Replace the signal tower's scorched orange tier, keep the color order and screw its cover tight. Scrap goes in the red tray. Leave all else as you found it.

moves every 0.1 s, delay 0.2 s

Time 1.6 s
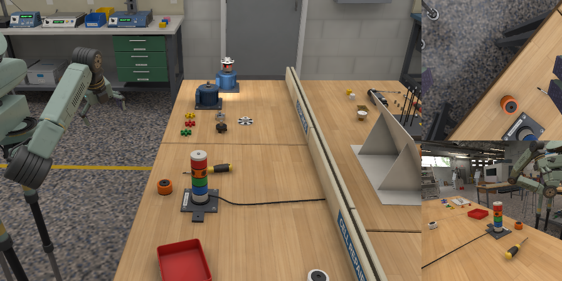C529 R407636543498593536577479560120e381630452

hold
B504502500
B514509500
B527517500
B538524499
B545527499
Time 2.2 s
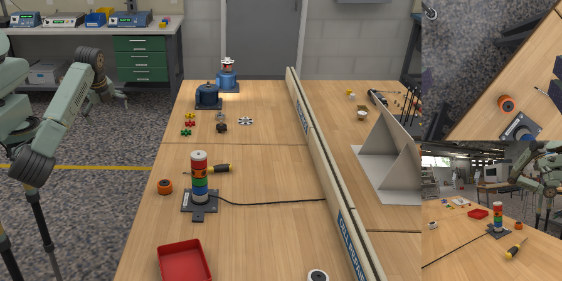C529 R413636546498593536577479560120e387630455

B546528499
B543526500
B534521500
B523514500
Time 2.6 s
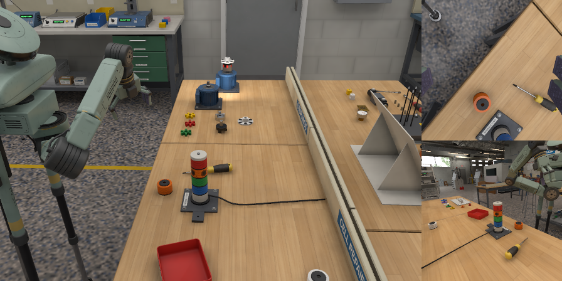C529 R434636557498593536578479560120e407630466

hold
hold
hold
hold
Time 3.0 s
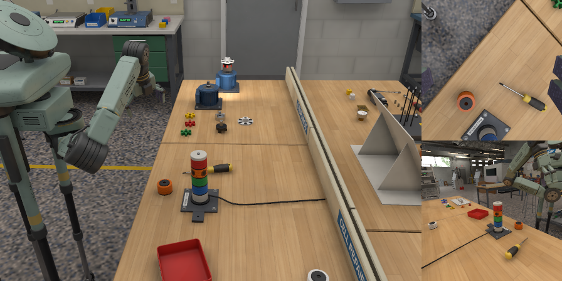C529 R439636560498593536577479560120e413630469

hold
hold
hold
hold
R509505500499506503460
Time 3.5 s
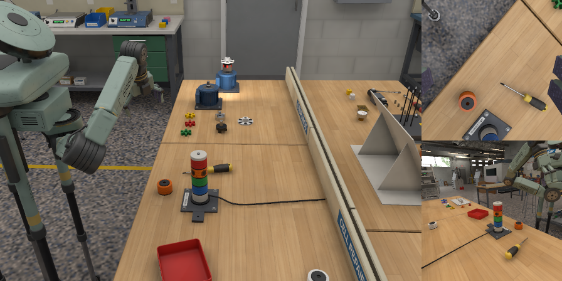C529 R439636560498593536577479560120e413630469

R518511500497513506460
R523513500496516507460
R524513500496516507460
R524513500496516507460
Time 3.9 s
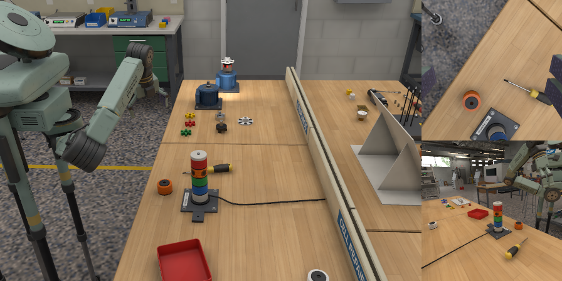C529 R446640560496594533587487547108e413628470

R524514500496517507461
R524514500496517507500
R523513500495516506500
R523513500495517505500
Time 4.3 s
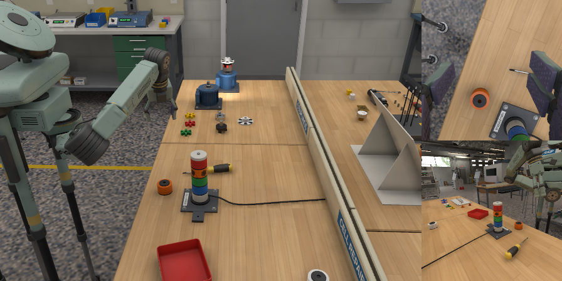C529 R457646560493596528597500524071e415624474

R524513500495517505500e514502509
R524513499495517505500e517505510
R524514500495517506500e512499511
R523514500495517505500
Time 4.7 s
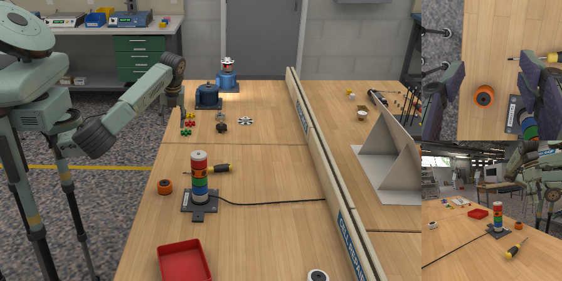C529 R467652560490597523599510498060e421623478

R523513500495516504500e514501512
R524513500495516504500e518508512
R524514500494517505500e517505514
R524514500494517504500
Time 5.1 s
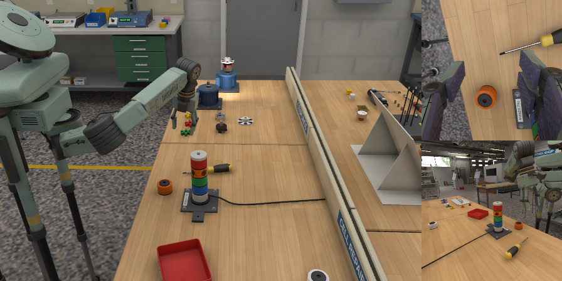C529 R478658560487598518595517472060e427623484

R523513500494517504500
R523513500494517504500
R524513500494517503500
R524513500494517503500
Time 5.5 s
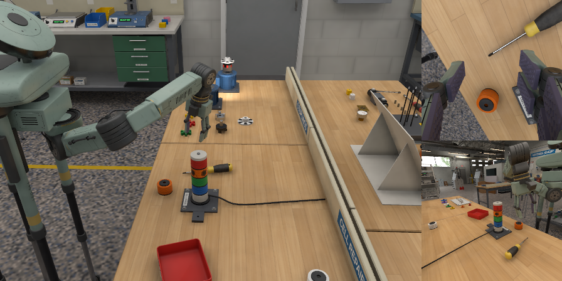C529 R488664560484598513582521447060e433623491

R523513500494517503500
R524514500493517502500
R524514500493517502500
R524514500493517502500
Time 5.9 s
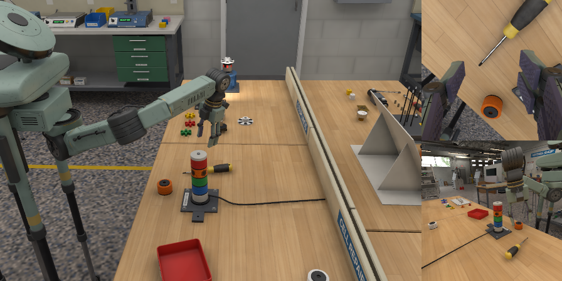C529 R499670559482598508565518426060e440623499

R523514500494517502500
R524513500493517502500
R524513500493517502500
R524514501493517501500
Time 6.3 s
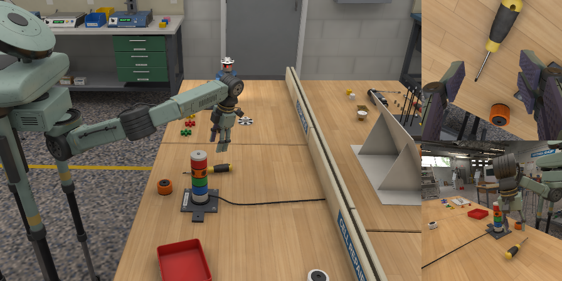C529 R509676559479598503542512410060e446626509

R523514500493516501500
R521512500493515501500e511508530
R518510500494512500500e509506527
R510505500496507500500
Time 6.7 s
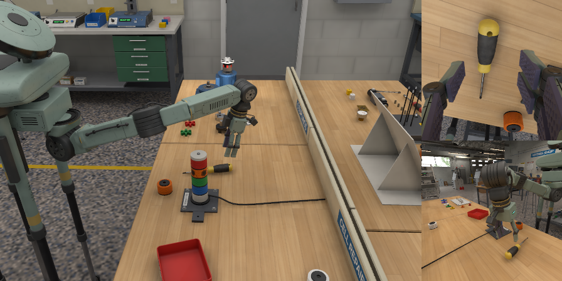C529 R519682559476597499518503402060e452631522

R503502500
hold
hold
R493502503
R485504505
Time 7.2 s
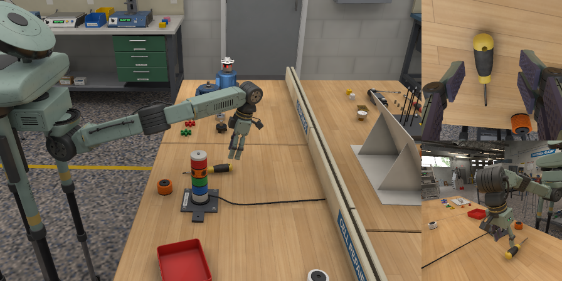C529 R522683559476597497512500401060e454632527

R483505505500501500500
R485504505
R492503504
R498501501
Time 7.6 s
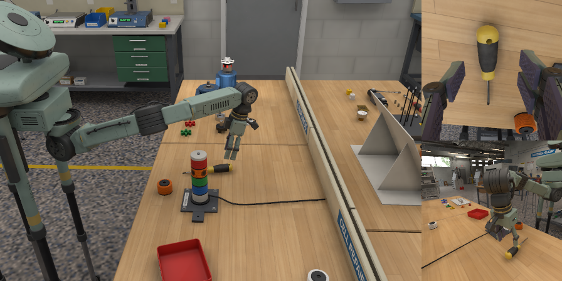C529 R516685561476597497511499401060e451630520

hold
hold
hold
R496512500500500500488
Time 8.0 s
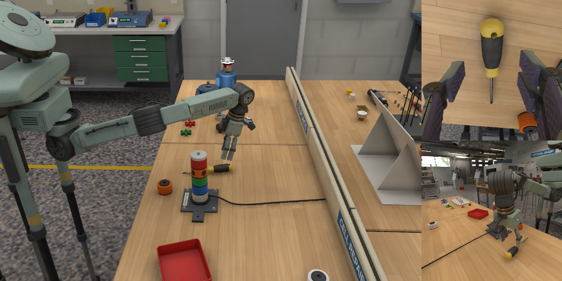C529 R515685562476597497511500401060e451630519

R493524499
R492530499
R492530499
R494525499
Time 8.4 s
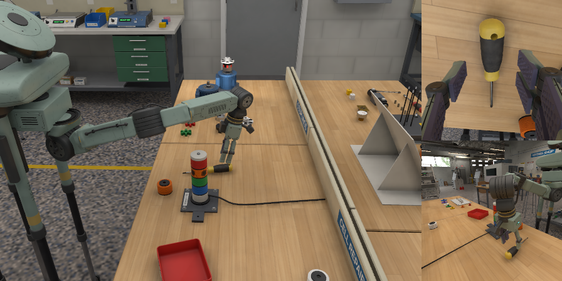C529 R513692562476597497511500401049e451632515

R496517499
R497513500
R498510500
R499506500
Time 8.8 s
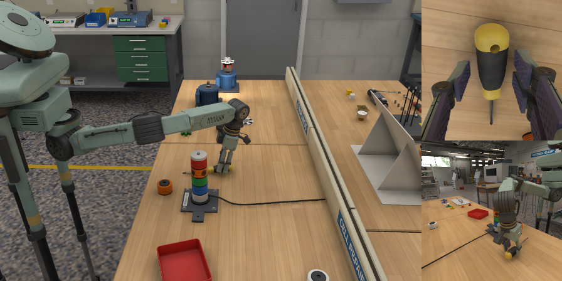C529 R510702561476597497511500401048e451635512

hold
hold
R500501500
R500499500501500500460
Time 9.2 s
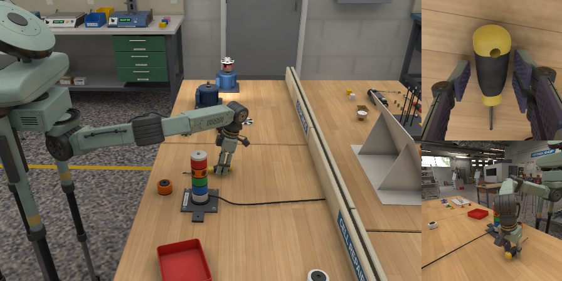C529 R510703561476597497511499401048e451635512

R500499500501500500460
R500499500500500500460
R500499501500500501460
R500500500500500500465
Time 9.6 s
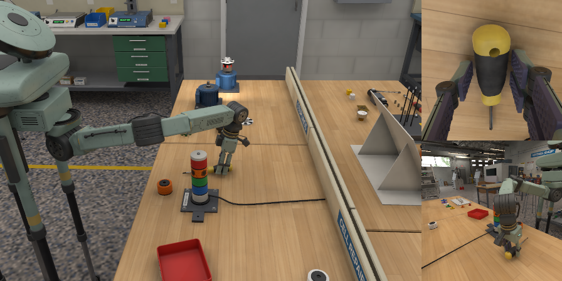C529 R510703561476597497511500401035e450635512

R500500500
hold
hold
R500498500
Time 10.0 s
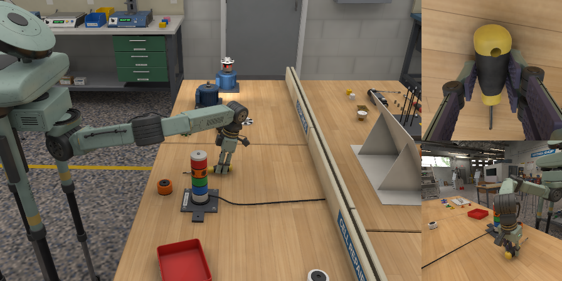C529 R510703561476597497511500401032e450635512

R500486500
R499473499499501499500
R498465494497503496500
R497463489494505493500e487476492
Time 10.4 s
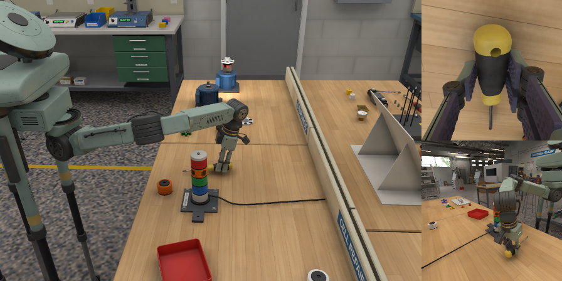C529 R510697561477597497511499401032e449632512

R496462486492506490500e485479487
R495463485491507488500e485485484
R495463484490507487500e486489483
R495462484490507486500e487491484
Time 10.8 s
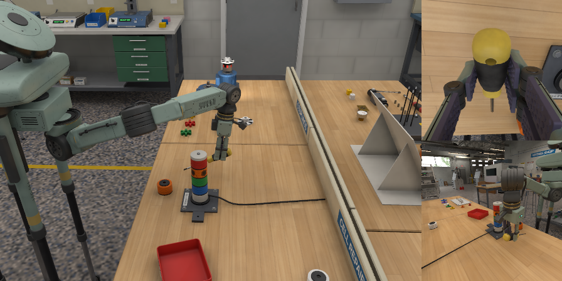C529 R508681556491599487501487401030e443623507

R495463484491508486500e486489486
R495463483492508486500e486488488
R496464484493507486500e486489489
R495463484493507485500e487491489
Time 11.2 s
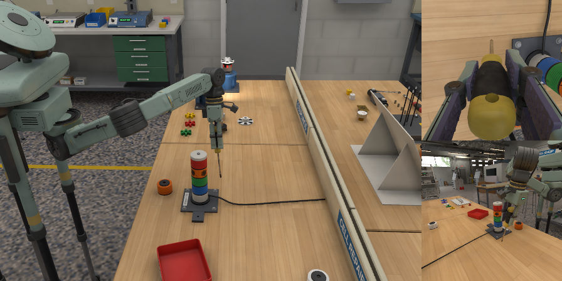C529 R506665548510596474486476404029e437618500

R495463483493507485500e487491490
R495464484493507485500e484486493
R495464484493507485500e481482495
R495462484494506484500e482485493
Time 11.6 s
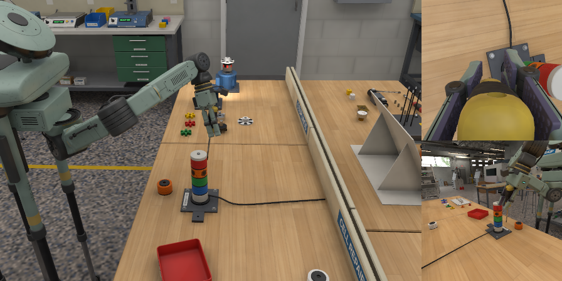C529 R504649541528588463470471409026e430613496

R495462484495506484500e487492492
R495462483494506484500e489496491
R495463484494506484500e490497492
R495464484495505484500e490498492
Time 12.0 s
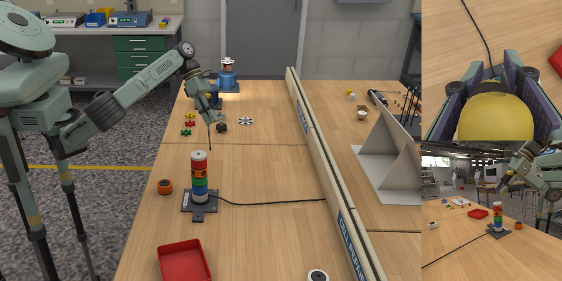C529 R501632534545575452454473415025e424609492

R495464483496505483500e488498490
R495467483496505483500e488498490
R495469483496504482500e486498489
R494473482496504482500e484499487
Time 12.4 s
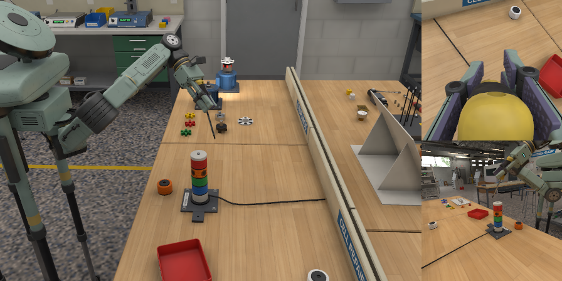C529 R499616527558559444442481421025e419608488

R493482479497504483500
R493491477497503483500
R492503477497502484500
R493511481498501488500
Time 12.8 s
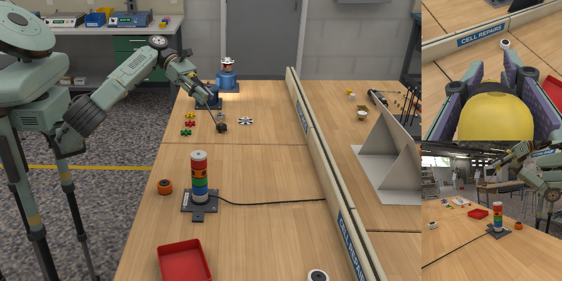C529 R496608518568539438435494424025e411609481

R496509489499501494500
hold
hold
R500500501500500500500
